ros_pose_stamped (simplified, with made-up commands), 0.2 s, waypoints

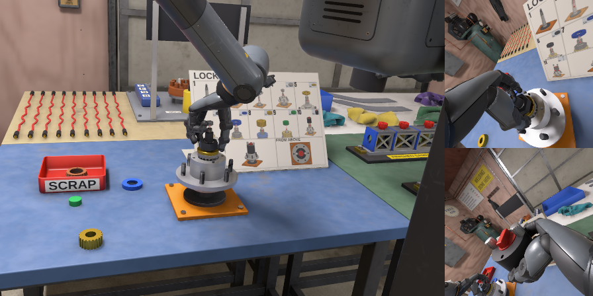R 349 -353 344, 41 88 -26, 91 -42 0, 76, tips 10 1 123, 28 93 125, 6 95 125, -17 96 121. L 479 21 160, 1 0 -100, -95 -31 0, 55, tips 17 -11 123, 27 -82 125, 6 -83 125, -13 -40 67. Base. Camera -294 539 505, 76 -55 -36, -56 -83 8
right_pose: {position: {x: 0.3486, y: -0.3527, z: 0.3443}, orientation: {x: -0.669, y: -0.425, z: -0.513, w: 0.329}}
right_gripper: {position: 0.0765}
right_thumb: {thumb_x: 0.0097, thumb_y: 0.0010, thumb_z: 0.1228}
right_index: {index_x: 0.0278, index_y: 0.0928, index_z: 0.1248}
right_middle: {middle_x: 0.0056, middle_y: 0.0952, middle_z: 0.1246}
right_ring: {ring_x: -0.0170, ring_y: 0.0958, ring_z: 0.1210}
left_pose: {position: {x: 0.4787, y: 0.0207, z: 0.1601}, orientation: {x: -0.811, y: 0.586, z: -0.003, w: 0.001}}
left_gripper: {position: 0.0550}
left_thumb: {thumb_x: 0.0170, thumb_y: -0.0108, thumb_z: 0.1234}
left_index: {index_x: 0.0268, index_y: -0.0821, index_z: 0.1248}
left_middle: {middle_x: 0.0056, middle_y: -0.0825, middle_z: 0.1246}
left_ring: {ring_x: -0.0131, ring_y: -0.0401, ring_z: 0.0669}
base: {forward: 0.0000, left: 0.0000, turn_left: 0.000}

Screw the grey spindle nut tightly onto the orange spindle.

right_pose: {position: {x: 0.3479, y: -0.3512, z: 0.3476}, orientation: {x: -0.670, y: -0.431, z: -0.511, w: 0.324}}
right_gripper: {position: 0.0616}
right_thumb: {thumb_x: 0.0186, thumb_y: 0.0432, thumb_z: 0.1186}
right_index: {index_x: 0.0268, index_y: 0.0688, index_z: 0.1237}
right_middle: {middle_x: 0.0046, middle_y: 0.0811, middle_z: 0.1245}
right_ring: {ring_x: -0.0159, ring_y: 0.0905, ring_z: 0.1215}
left_pose: {position: {x: 0.4779, y: 0.0208, z: 0.1604}, orientation: {x: -0.911, y: 0.412, z: -0.002, w: 0.001}}
left_gripper: {position: 0.0554}
left_thumb: {thumb_x: 0.0170, thumb_y: -0.0109, thumb_z: 0.1234}
left_index: {index_x: 0.0264, index_y: -0.0820, index_z: 0.1248}
left_middle: {middle_x: 0.0056, middle_y: -0.0832, middle_z: 0.1248}
left_ring: {ring_x: -0.0133, ring_y: -0.0400, ring_z: 0.0670}
base: {forward: 0.0000, left: 0.0000, turn_left: -0.001}
